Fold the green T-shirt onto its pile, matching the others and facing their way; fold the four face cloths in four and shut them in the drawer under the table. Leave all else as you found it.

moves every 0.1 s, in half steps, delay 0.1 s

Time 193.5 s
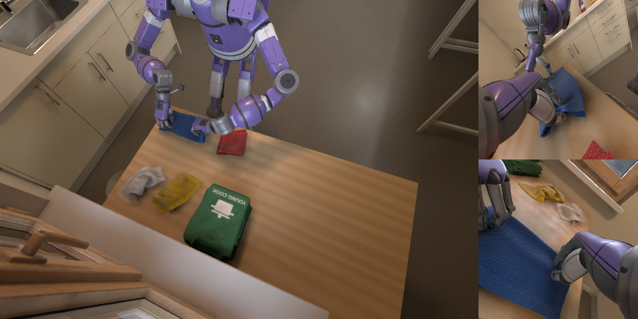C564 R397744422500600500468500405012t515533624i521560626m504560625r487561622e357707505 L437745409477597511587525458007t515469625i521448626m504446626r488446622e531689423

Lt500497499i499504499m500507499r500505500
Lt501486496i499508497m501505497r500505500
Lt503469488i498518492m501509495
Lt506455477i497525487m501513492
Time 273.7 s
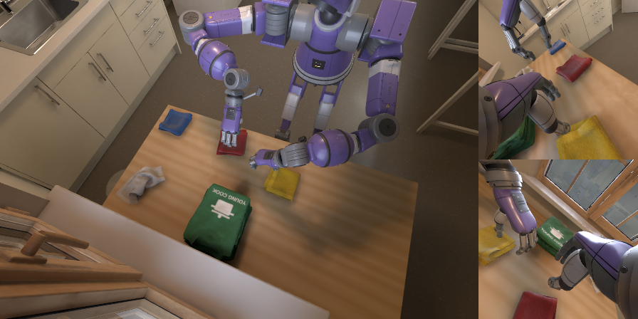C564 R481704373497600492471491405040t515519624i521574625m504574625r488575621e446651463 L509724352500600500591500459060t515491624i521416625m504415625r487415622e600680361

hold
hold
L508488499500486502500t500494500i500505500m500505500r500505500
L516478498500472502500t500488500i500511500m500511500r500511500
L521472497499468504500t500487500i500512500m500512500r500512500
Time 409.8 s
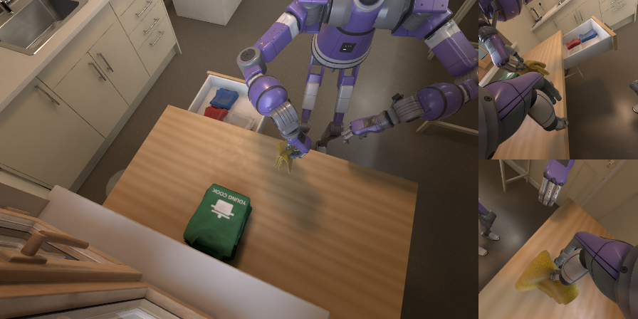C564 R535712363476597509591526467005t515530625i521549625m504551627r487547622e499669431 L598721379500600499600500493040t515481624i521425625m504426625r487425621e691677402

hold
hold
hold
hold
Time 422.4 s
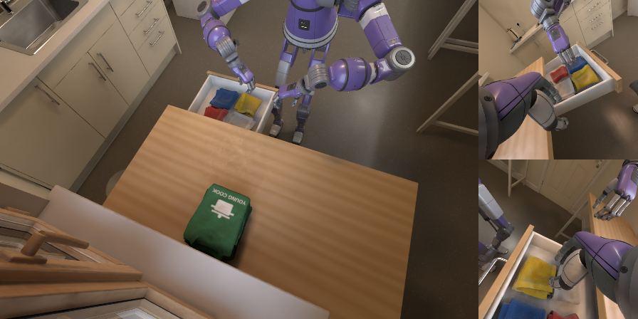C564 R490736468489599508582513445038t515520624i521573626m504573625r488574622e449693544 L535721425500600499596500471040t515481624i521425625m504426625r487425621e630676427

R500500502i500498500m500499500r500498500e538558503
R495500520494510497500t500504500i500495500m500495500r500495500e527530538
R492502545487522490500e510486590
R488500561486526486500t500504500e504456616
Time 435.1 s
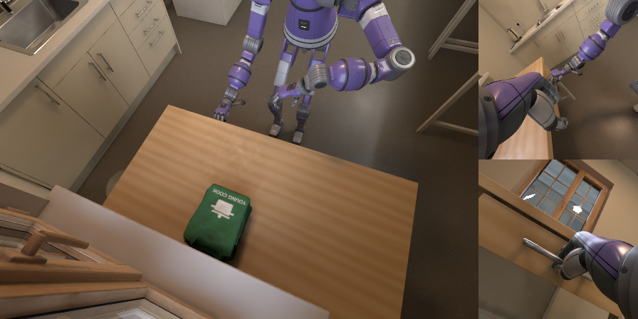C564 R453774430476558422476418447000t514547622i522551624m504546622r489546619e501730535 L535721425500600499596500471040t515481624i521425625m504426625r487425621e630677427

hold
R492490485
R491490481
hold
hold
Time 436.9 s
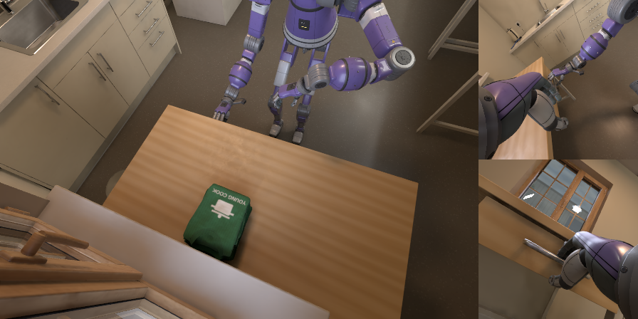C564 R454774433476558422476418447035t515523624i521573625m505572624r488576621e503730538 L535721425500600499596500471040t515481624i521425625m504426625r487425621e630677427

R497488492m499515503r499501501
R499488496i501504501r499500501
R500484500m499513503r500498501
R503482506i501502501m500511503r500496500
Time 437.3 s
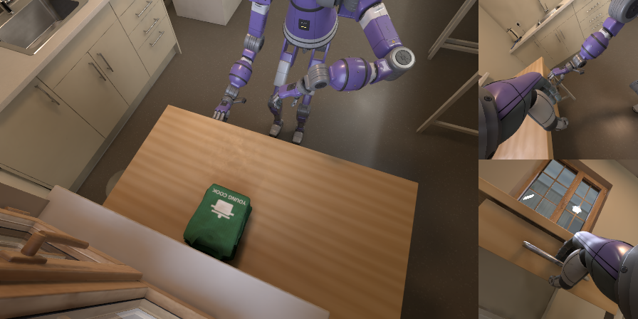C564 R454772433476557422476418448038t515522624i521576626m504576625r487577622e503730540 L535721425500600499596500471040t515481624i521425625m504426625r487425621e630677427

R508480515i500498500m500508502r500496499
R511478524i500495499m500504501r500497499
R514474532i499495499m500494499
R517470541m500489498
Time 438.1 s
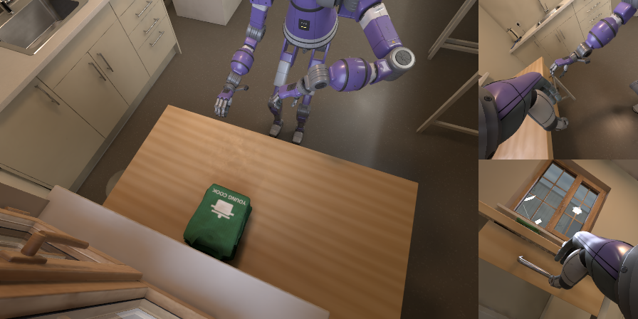C564 R460761448478560423477420445034t515522624i521571625m504572626r487572622e505726562 L535721425500600500596500471040t515481624i521425625m504426625r487425621e630677427

R509458564506492497500
R509450570506492497500
R506466545504496499500
R502490514
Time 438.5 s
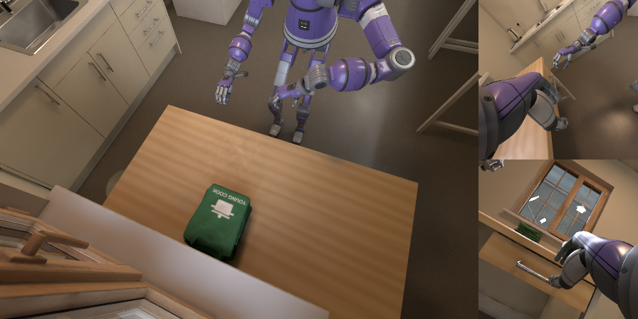C564 R462752462483564425478423440034t515522624i521571625m504572626r487572622e501718578 L535721425500600500596500471040t515481624i521425625m504426625r487425621e630677427

hold
hold
hold
hold
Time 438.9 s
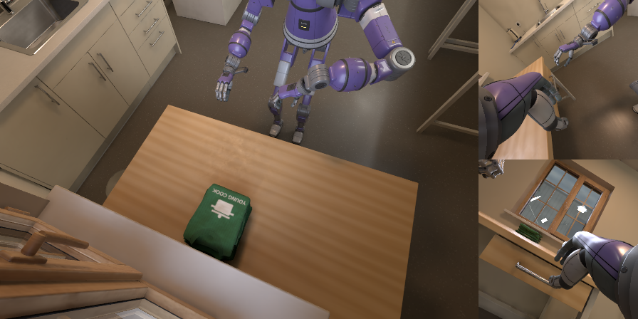C564 R462752462483564425478423440034t515522624i521571625m504572626r487572622e501718578 L535721425500600500596500471040t515481624i521425625m504426625r487425621e630677427

hold
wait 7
R504484503502500498500t500497500i500503500m500503500r500503500 L512494498500492502500t500503500i500497500m500496500r500497500
R506472503504500499500t500491500i500509500m500508500r500509500 L527490496501482504500t500509500i500491500m500491500r500491500
R507466505504500501500t500486500i500514500m500513500r500514500 L533488496501478504500t500514500i500486500m500486500r500486500
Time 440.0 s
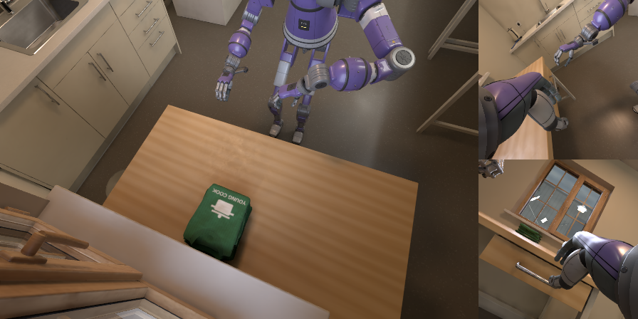C564 R462750462484565426477424439038t515521624i521573625m504574626r487574622e500716579 L537721425499600499597501475044t515482624i521423625m504423625r487423621e634676429

R507466505504500501500t500483500i500517500m500516500r500516500 L531488496501480504500t500517500i500484500m500484500r500484500
R508466503506500499500t500482500i500517500m500517499r500517500 L529488494501480504500t500518500i500483500m500483500r500485500
R508468503506500499500t500482500i500514501m500517500r500516500 L531488494501480504500t500516499i500488500m500484500r500485500
R508468503t500487499i500512499m500513499 L531488496499480504500m500490500
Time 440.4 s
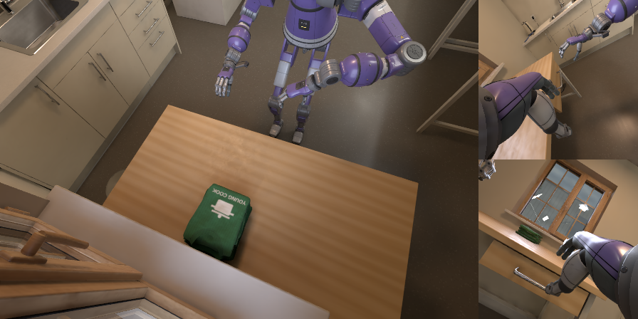C564 R464742463484568428477427436079t515500624i521595626m504594625r487595622e497713583 L543718424496600500599504491086t515504624i521402626m504403625r487403622e643674433

R508466503504500501500m500508500r500507500 L531488496499480504500i500496499
R507468505504500501500 L529490494501480504500
R506468503504500499500 L529490494501478504500
R506468499504500501500 L529490494499478504500
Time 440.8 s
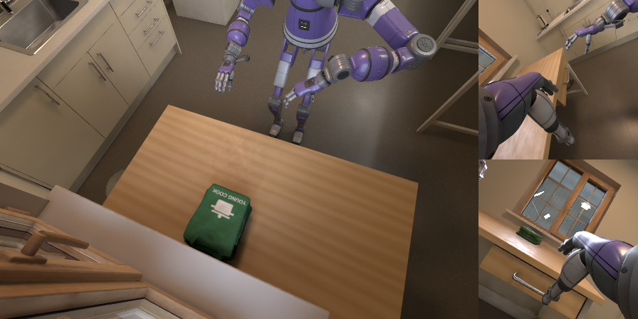C564 R465736464484570430477429434096t515490624i521604625m504605625r487605622e494710586 L550716423492600499599508506096t515511623i521396625m504396625r487396622e651671437

R507466495506500501500 L527492492499478504500
R507468495506500501500 L525494491499478506500
R507468493506500501500e472486500 L525494491497478506500
R509468493504500501500e470486498 L527494492497478504500
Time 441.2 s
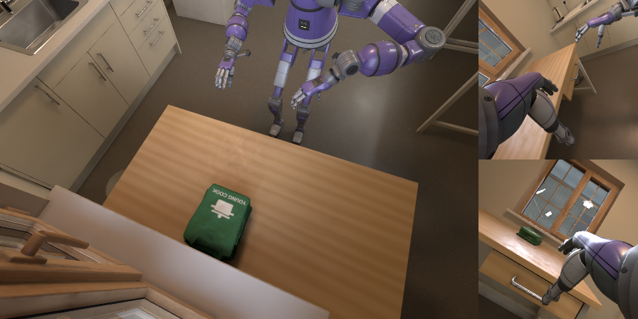C564 R467728464483573433477432431096t515490623i521604625m504605625r487605622e489707586 L556714421489599497597512523096t515511623i521396625m504396625r487396622e658668443

R507466493504500503500e472488496 L527494492499478504500
R507466493506500503500 L525494491499476504500
R507466493 L525492491499476504500
R507468493504500501500 L525492491499478504500
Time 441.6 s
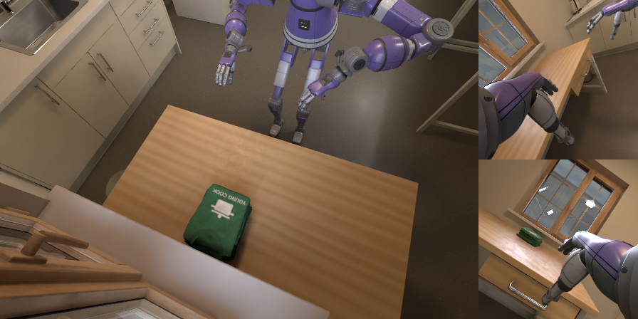C564 R469721462482575436478434428096t515490623i521604625m504605625r487605622e483704585 L561712419486599494591515540096t515511623i521396625m504396625r487396622e664664448

R507470495506500501500 L525494491497480504500
R505482497 L515498494498486502500
hold
L500500500
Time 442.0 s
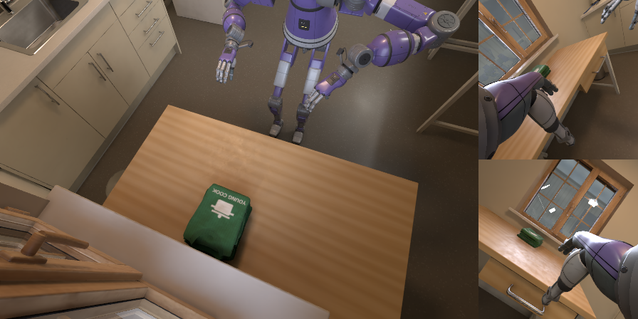C564 R470716461482577438478436426096t515490623i521604625m504605625r487605622e479703583 L565711418485598491585518550096t515511623i521396625m504396625r487396622e666662451

hold
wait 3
L502500498
hold
hold
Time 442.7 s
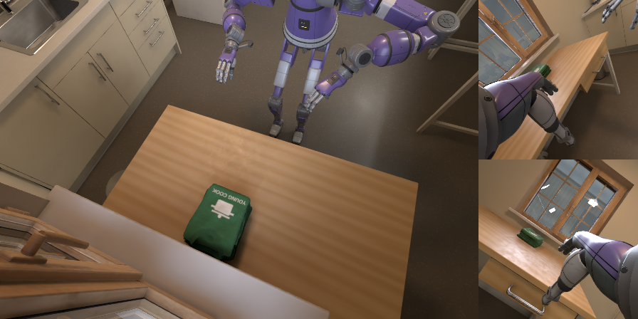C564 R470716461482577438478436427096t515490623i521604625m504605625r487605622e479703583 L566711417485598491585517550096t515511623i521396625m504396625r487396622e666662451

hold
hold
hold
hold
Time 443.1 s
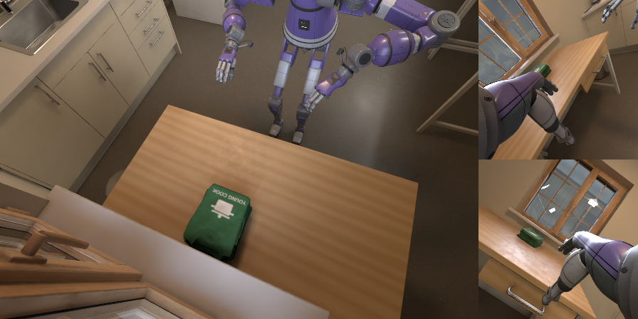C564 R470716461482577438478436427096t515490623i521604625m504605625r487605622e479703583 L566711417485598491585517550096t515511623i521396625m504396625r487396622e666662451

hold
hold
hold
hold
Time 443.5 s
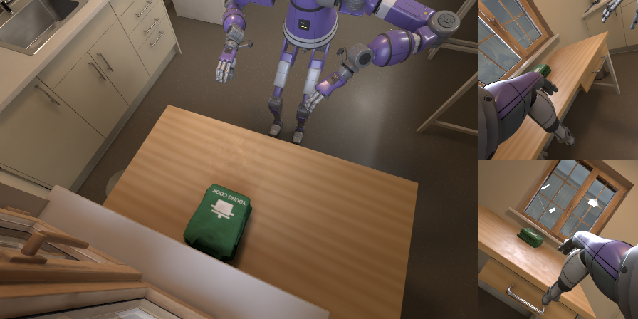C564 R470716461482577438478436427096t515490623i521604625m504605625r487605622e479703583 L566711417485598491585517550096t515511623i521396625m504396625r487396622e666662451

done
